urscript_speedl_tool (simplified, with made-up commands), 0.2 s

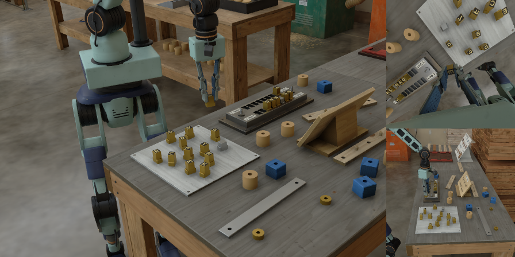R 12 577 1302, 0 100 -1, -95 0 -30, 19. Base. Camera 704, -3 47 88, 100 7 0

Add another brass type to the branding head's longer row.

speedl(in_tool([-0.012, -0.186, -0.015, -0.02, -0.01, 1.37]), a=5)
rq_move(234)
set_base([0.000, 0.000, 0.00])
